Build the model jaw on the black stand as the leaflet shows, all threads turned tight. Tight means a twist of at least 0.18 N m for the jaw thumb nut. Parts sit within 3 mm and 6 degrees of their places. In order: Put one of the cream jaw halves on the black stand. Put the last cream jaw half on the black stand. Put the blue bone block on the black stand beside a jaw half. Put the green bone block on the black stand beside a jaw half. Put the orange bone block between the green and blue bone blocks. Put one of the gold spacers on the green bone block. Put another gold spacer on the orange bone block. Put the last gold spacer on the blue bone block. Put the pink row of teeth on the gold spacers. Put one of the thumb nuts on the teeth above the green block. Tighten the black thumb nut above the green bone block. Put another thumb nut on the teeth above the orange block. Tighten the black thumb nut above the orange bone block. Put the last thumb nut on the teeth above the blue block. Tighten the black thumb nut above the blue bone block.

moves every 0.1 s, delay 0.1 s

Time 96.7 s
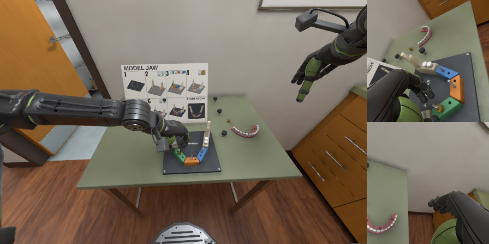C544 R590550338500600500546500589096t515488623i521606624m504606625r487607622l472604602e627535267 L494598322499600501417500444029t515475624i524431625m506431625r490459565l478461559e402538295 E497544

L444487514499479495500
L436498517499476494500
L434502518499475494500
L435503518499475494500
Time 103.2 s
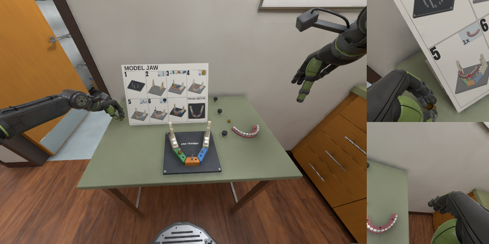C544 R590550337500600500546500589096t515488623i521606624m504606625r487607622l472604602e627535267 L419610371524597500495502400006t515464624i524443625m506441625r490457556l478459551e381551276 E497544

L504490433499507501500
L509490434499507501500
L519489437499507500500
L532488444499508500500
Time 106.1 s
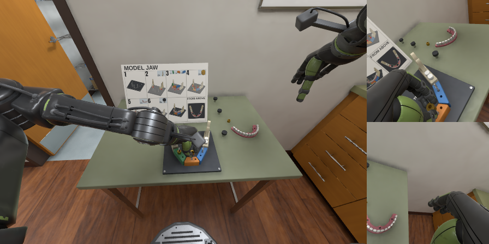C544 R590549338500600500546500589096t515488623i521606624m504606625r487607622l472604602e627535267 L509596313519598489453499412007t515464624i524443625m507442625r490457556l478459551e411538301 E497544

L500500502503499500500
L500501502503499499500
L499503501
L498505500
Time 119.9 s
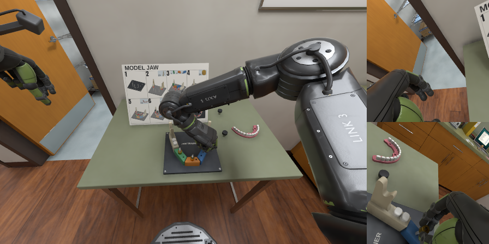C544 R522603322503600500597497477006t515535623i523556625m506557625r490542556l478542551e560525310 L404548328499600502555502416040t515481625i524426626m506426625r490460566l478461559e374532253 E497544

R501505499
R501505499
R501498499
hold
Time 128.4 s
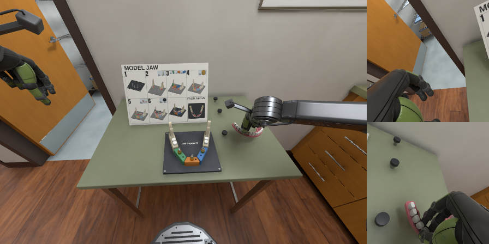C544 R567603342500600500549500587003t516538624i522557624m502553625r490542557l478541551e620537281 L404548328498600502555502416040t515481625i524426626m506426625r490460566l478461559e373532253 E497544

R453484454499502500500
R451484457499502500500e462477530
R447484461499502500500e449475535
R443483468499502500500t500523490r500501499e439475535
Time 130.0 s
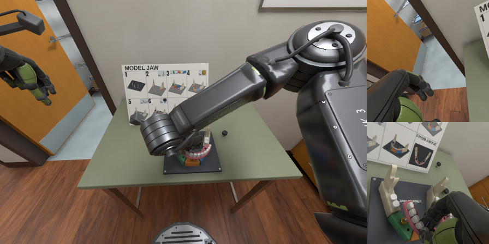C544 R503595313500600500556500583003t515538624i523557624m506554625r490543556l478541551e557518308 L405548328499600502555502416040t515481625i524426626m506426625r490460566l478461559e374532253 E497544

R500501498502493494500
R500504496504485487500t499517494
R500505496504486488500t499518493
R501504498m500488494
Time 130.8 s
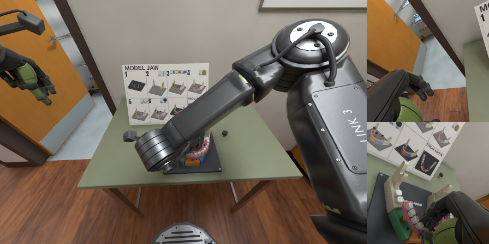C544 R503598313514599505541490591003t514538624i523557624m506554625r490543556l478541551e551518307 L405548328499600502555502416040t515481625i524426626m506426625r490460566l478461559e374532253 E497544

Rt500520492m499487493
Rt500521491
hold
Rt500522491
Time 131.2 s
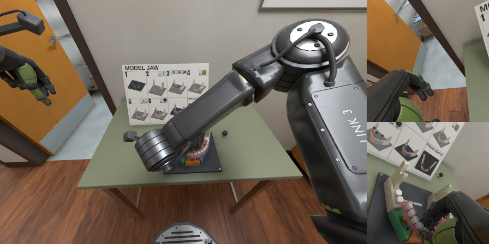C544 R503598312514599505541490591002t515538624i523556624m507554625r490543556l478541551e551518307 L405548328499600502555502416040t515481625i524426626m506426625r490460566l478461559e374532253 E497544

hold
hold
hold
R502499499501502501500
R503500499502503501500
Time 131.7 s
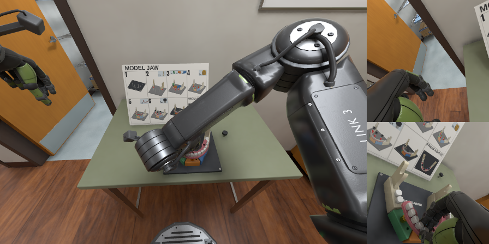C544 R503598312514599505541490590002t515538624i523556624m507554625r490543556l478541551e551518307 L405548328499600502555502416040t515481625i524426626m506426625r490460566l478461559e374532253 E497544

R502503499
R501504499501501500500
R501504499
R501504499
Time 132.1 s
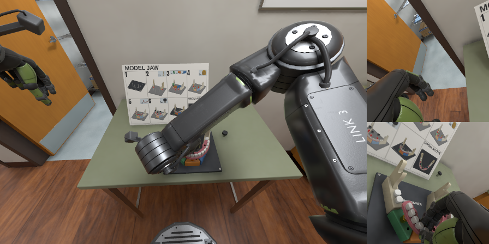C544 R504599313513599506544488589002t515538624i523556624m507554625r490543556l478541551e550519308 L405548328499600502555502416040t515481625i524426626m506426625r490460566l478461559e374532253 E497544

R501499499
R502497500
R502498500
Rt501523490m498487493
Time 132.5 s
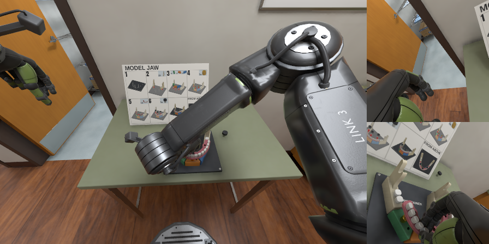C544 R504599313513599507544488589002t515537624i523556624m507553625r490543556l478541551e550519308 L405548328499600502555502416040t515481625i524426626m506426625r490460566l478461559e374532253 E497544

hold
hold
R501496500
R501494500t499520492i499496499m496488494
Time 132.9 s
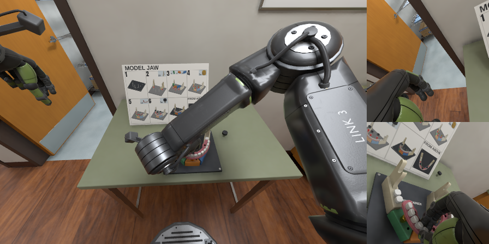C544 R504599313513599507544488589002t516537624i523556624m509553625r490543556l478541551e550519308 L405548328499600502555502416040t515481625i524426626m506426625r490460566l478461559e374532253 E497544

R501494500497500502500t499515494i499498499m496490494
R502495500495499504500i499497499
R502497501m500489494
Rt500516494i499494498
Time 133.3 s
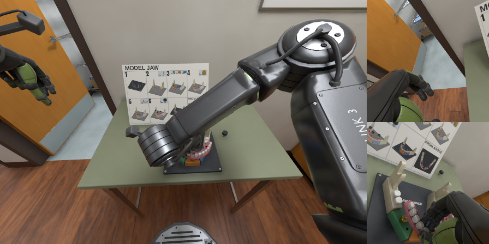C544 R504597313510600502544494590003t515537624i523558624m505553625r490543556l478541551e554518308 L405548328499600502555502416040t515481625i524426626m506426625r490460566l478461559e374532253 E497544

R500499499500500500500
hold
Rt500517493
Rt500518493m499489494
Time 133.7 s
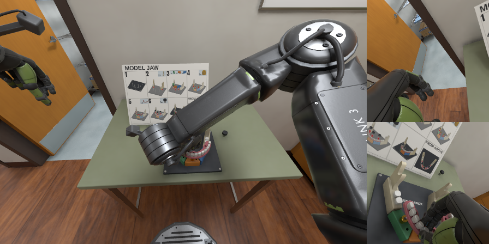C544 R504597313510600502544494590003t515538624i523557624m507553625r490543556l478541551e554518308 L404548328499600502555502416040t515481625i524426626m506426625r490460566l478461559e374532253 E497544

Ri500494498m498488494
R501500498501497499500t500519493
R500502497502495499500m498488493
R500503497502496499500i499493498m501487493
R501504499t501520492
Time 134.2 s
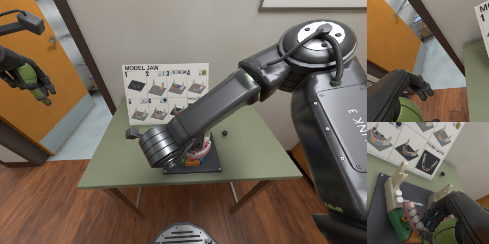C544 R504597313510599504540492591003t515537624i523557624m504553625r490543556l478541551e554518308 L405548328499600502555502416040t515481625i524426626m506426625r490460566l478461559e374532253 E497544

R502505499
R502505499t500521491
R501504499t499518493i499495498m497489494
R501504499t498515494i499497498m497490494
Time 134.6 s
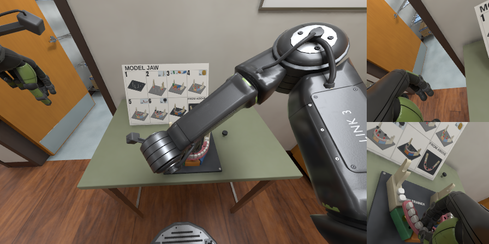C544 R504600313511599505539491592002t516537624i523557625m509553625r490543556l478541551e553519308 L405548328499600502555502416040t515481625i524426626m506426625r490460566l478461559e374532253 E497544

R501504499
R501504499i499497499
R501505499
R501505499
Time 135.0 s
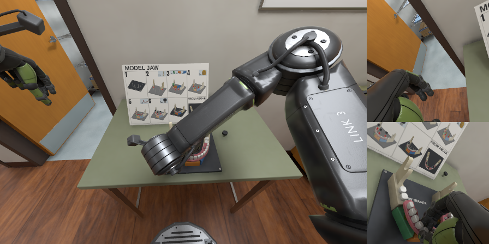C544 R504602313511599505539491592003t516537624i523557624m508553625r490543556l478541551e552521309 L405548328499600502555502416040t515481625i524426626m506426625r490460566l478461559e374532253 E497544

R501504499
R501503499
R501502499
R501499499t499519493i500495498m497489494
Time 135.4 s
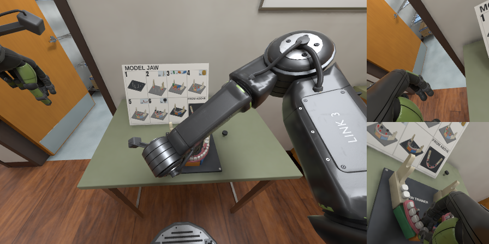C544 R504604313511599505539491592003t516537624i523557624m508553624r490543556l478541551e551522309 L405548328499600502555502416040t515481625i524426626m506426625r490460566l478461559e374532253 E497544

Rt499521492i500494498m497488494
hold
Rt500520492i499494498
hold
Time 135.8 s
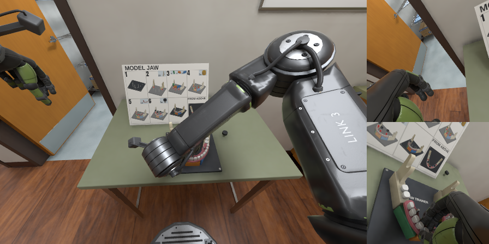C544 R504604313511599505539491592003t515537624i524557624m506553625r490543556l478541551e551522309 L405548328499600502555502416040t515481625i524426626m506426625r490460566l478461559e374532253 E497544

hold
hold
Rt500518493m499488494
Rt500508497i500498499m499495497
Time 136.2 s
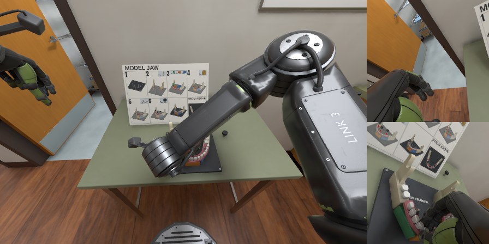C544 R504604313511599505539491592003t515537624i523557624m507553625r490543556l478541551e551522309 L405548328499600502555502416040t515481625i524426626m506426625r490460566l478461559e374532253 E497544

Rt500499500i500501500m500501500
Rt500498500i500503500m499503500
Rt500496500i500505500m500505500
Rt500494500i500508501m500511500r500499502l500499502
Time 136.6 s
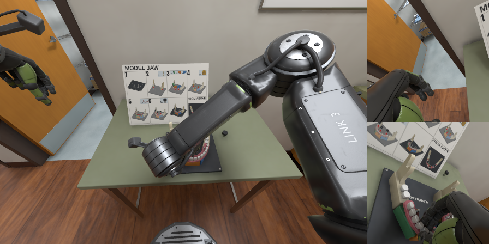C544 R504604313511599505539491592007t516535624i523559624m507555625r490543556l478541551e551522309 L405548328499600502555502416040t515481625i524426626m506426625r490460566l478461559e374532253 E497544

Rr500498506l500499503
Ri500503501m500506500r500499505l501497504
Ri501502500r500499503l501499505
R502494500i501501500r500498504
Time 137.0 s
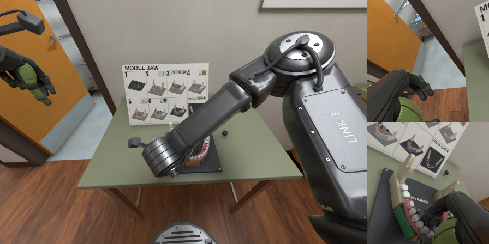C544 R504604313511599505539491592020t515530624i523565625m507565625r490541561l478539555e551522309 L405548328499600502555502416040t515481625i524426626m506426625r490460566l478461559e374532253 E497544

R502487500t500497500i501505500m500503500l500500503
R506479506t499490500i500509500m500510500r500499503
R512474514500501501500r500500502l500500502
R515472521
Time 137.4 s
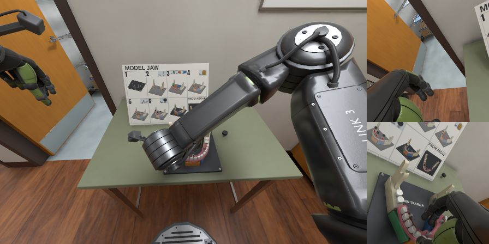C544 R505598315511599505539491592031t515524624i524571625m507570625r490539564l478539558e554519308 L405548328499600502555502416040t515481625i524426626m506426625r490460566l478461559e374532253 E497544

R517473523t500497500
R514479519r500501501
R509485513500500501500
R505491507
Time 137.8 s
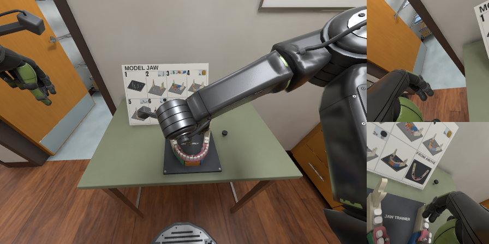C544 R511588324510599504540492591040t515520624i524574625m507575625r490540566l478539559e566514305 L404548328499600502555502416040t515481625i524426626m506426625r490460566l478461559e374532253 E497544

hold
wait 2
Rt500498501i499503501m499498500
Rt500490502i497511502m498486492
Rt500479501i495522501m498475476
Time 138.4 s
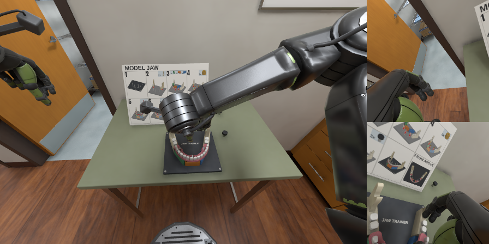C544 R512586325509600504540492591041t515519624i524575625m507574625r490540566l478539560e569514304 L404548328499600502555502416040t515481625i524426626m506426625r490460566l478461559e374532253 E497544

Rt501473499i495524499m500472460
Rt501478497i494520497m502483460
Rm502493477
Rm500500489
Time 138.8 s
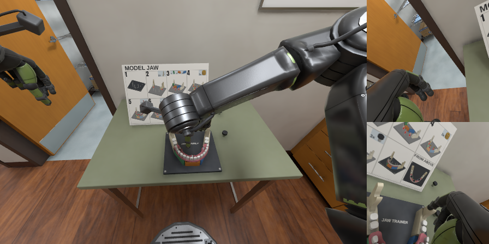C544 R512586325509599504540492591065t515493624i518601625m506544587r490540566l478539560e569514304 L404548328499600502555502416040t515481625i524426626m506426625r490460566l478461559e374532253 E497544

Rm500500495
Rt500499500
hold
hold
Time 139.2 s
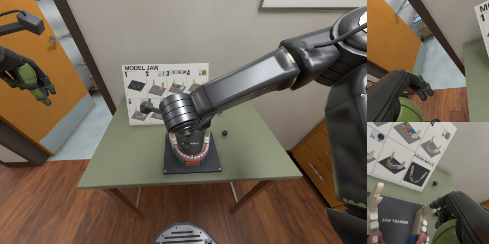C544 R512586325509599504540492591071t515488623i515604624m506544575r490540566l478539560e569514304 L404548328499600502555502416040t515481625i524426626m506426625r490460566l478461559e374532253 E497544

hold
R502491501t500511501i500488501
R505483505500501500500
R513485517t500513501i500487501
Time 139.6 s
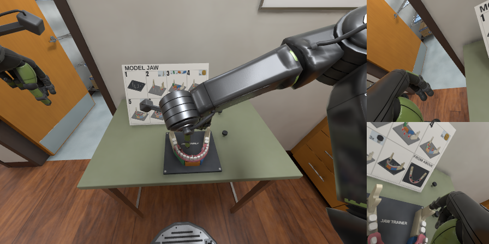C544 R512584325509600504540492591063t515493624i515598626m506544574r490540566l478539560e569513304 L404548328499600502555502416040t515481625i524426626m506426625r490460566l478461559e374532253 E497544

R521493529499501501500t500512500i500489500
R526502537499501502500t500513500i500488500
R528507540500501502500t500512500i500490500
R529509540500502502500t500512500i500490500
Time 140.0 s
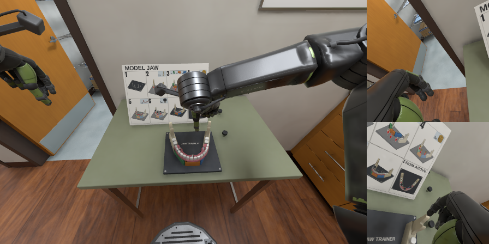C544 R521583339507600503542494591040t515508624i516583626m506544574r490540566l478539560e578515303 L405548328499600502555502416040t515481625i524426626m506426625r490460566l478461559e374532253 E497544

R527509539t500509500i500495500
R527509539500501501500t500502500i500495500
R528510539500501501500t500502500e512511500
R528509539500502502500i500496500
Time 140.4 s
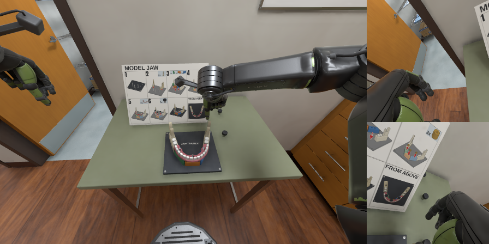C544 R532587356506600501544496590027t515517624i516575626m506544574r490540566l478539560e587521303 L404548328499600502555502416040t515481625i524426626m506426625r490460566l478461559e373532253 E497544

R528509539500502502500t501510499i501488498m500500498r500500498l501500498
R527509540500501502500t500502500i499500500m500500501r500500501l501500500
R527510539500501501500i499503500m500500501r500500501
R527510539500501501500m500500501r500500501
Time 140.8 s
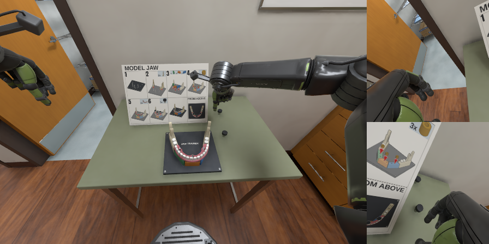C544 R544592374503600500546499589019t516522624i516570625m506543574r490540566l479539559e590527303 L404548328499600502555502416040t515481625i524426626m506426625r490460566l478461559e373532253 E497544

R526510538500501502500
R524515535500502502500
R520520529
R512521517
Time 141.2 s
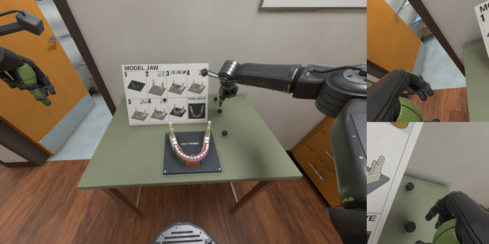C544 R555598390501600499548501588024t515520625i515574626m506543574r490540566l479539559e588534306 L404548328499600502555502416040t515481625i524426626m506426625r490460566l478461559e373532253 E497544

R504517506
R501510500
hold
hold
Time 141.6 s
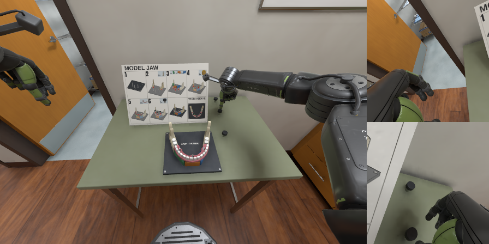C544 R557605393501600499548500588024t515520625i515574626m506543574r490540566l479539559e587539308 L404548327499600502555502416040t515481625i524426626m506426625r490460566l478461559e373532252 E497544

hold
R499505500500500501500t500502500i500499500
R497512500t500507499i501494499m500500499r500500499l500500499
R497518500500500501500t500502500i500499500m500501500r499500500l500499500
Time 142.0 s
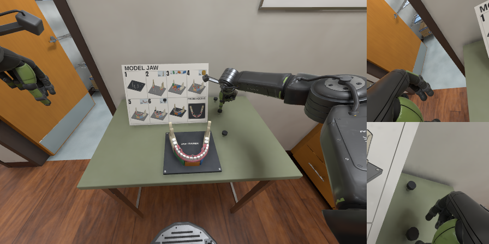C544 R557605393500600500548500588024t515520624i515574626m506543574r490540566l479539559e586540309 L404548328499600502555502416040t515481625i524426626m506426625r490460566l478461559e373532253 E497544

R498519499i500499500m500500501r500500501
R499517499m500500501r500500501l500500501
R500513499
R501507499
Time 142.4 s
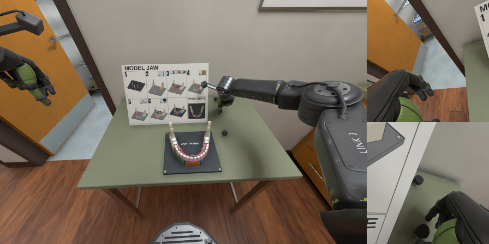C544 R555614393500600499548501588021t515522624i515572625m506544575r490540567l479539560e585544310 L404548328499600502555502416040t515481625i524426626m506426625r490460566l478461559e373532253 E497544

hold
R501499499
Rt500506500i500495500
hold
Ri500495500
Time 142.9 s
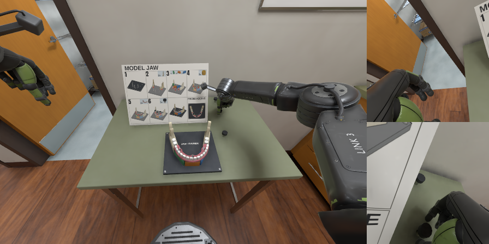C544 R555616393500600499548501588018t515524625i515570625m506544575r490540567l479539560e585545310 L404548327499600502555502416040t515481625i524426626m506426625r490460566l478461559e373532253 E497544

Rt500505500i500495500
Rt500504500i500495500
Rt500502500i500495500
Rt500504499i500495499m500500499r500500499l500500499
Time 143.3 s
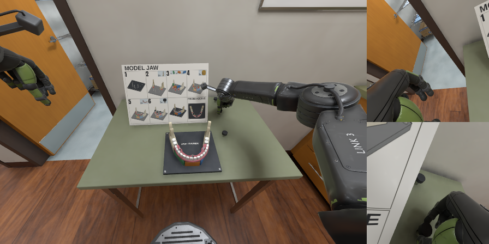C544 R555616393500600499548501588011t515529625i515566626m506544575r490540567l479539560e585545310 L404548327499600502555502416040t515481625i524426626m506426625r490460566l478461559e373532253 E497544

Rt500510497i501490497m500500497r500500497l500500497
Rt501515495i502486495l501500497
Rm500500497r500500497
Rt501516496i502486496m500500497r500500497l501501497
Rm500500497r500500497
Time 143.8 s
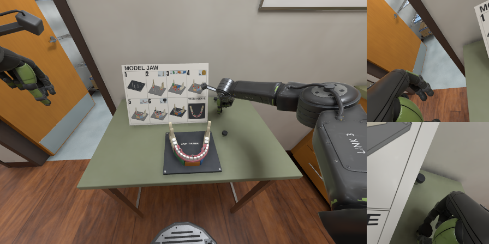C544 R555616393500600499548501588010t515529624i515564625m506544572r490540564l479539557e585545310 L404548327499600502555502416040t515481625i524426626m506426625r490460566l478461559e373532253 E497544

Rm500500497r500500497
R501497499i502485496m500500497r500500497l500500498
R501489499
R500479498m500500497r500501497l500500498
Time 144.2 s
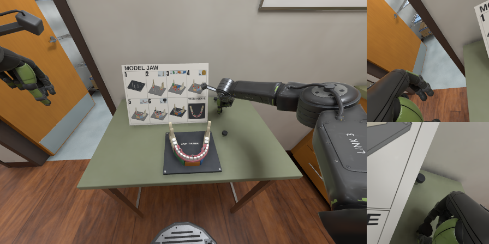C544 R555616393500600499548501588009t515530624i515565626m506544569r490540561l479540555e585545310 L404548327499600502555502416040t515481625i524426626m506426625r490460566l478461559e373532253 E497544

R497464495500499500500
R492455488500497500500m500500497r500501498l500501498
R481457473500494500500e510471489
R470466458500492500500
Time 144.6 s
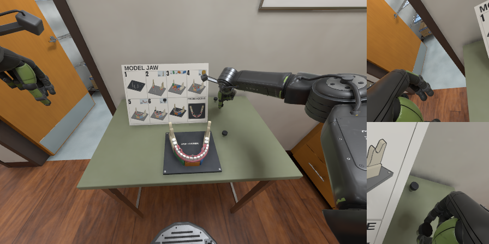C544 R554604392500600500547500588009t515530625i515565626m507544565r490541558l479540553e587538308 L404548327499600502555502416040t515481625i524426626m506426625r490460566l478461559e373532252 E497544

R464476450500490500500m500501498r499501499l500501499
R461482447500489499500
R460485446500489499500
R459485446500489500500r500502499
